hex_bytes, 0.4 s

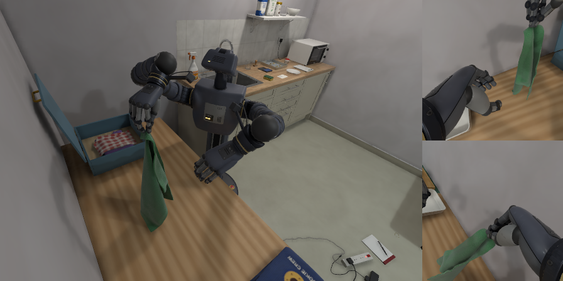R -166 376 515, -8 96 -28, -33 -29 -90, 0, tips 14 44 124, 21 49 125, 3 54 127, -13 47 122, -27 49 110. L 24 459 443, -27 91 30, 80 5 60, 36, tips 15 -21 124, 21 -72 126, 4 -72 125, -13 -73 121, -28 -75 109. Base. Camera 1690, 5 62 78, 100 -9 0

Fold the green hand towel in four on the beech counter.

82A7A27E883A7F9768FFF8008008008008008008008008008008008008008008007A78128FA7DE99074D9F9800800800800800800800800800800800800800800800800800800
